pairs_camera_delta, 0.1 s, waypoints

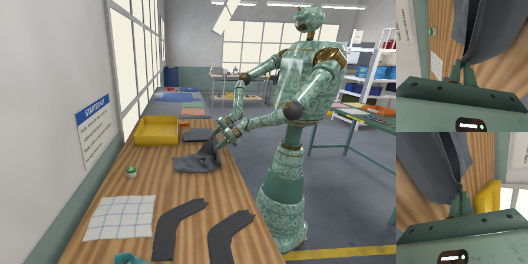R 107 13 1478, -75 63 18, -65 -69 -31, 4. L 127 90 1286, -75 63 19, 66 69 32, 9. Base. Camera 1518, 2 -93 -36

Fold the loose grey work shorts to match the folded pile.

R: position x=-11 y=-1 z=+1 rotation rx=+0.0 ry=+0.3 rz=+0.4 grip=-3 | L: position x=-11 y=-1 z=+2 rotation rx=+0.0 ry=+0.4 rz=+0.1 grip=-4 | base forward=-11 left=+1 turn_left=+0.0
